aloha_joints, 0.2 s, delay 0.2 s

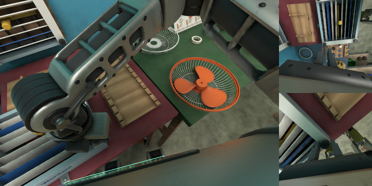R joints 99 -8 -103 115 -88 74 133, 211 82 86, 0 0 -100, -20 -98 0, 37. L joints 112 77 -84 114 -73 113 -49, 340 349 277, 0 0 -100, -100 0 0, 13. Torso joints 360. Base. Head -13 57. Camera 108 -16 439, 52 -12 -84, -23 -97 0
[1.960, 1.343, -1.465, 1.996, -1.276, 1.970, -0.855, 0.12, 1.720, -0.132, -1.790, 2.012, -1.533, 1.294, 2.319, 0.34, 0.360, 0.000, 0.000, 0.000, -0.231, 1.002]

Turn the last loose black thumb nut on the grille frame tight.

[1.960, 1.343, -1.465, 1.996, -1.276, 1.970, -0.855, 0.12, 1.705, -0.125, -1.782, 2.019, -1.548, 1.308, 1.416, 0.34, 0.360, 0.000, 0.000, 0.000, -0.230, 1.001]
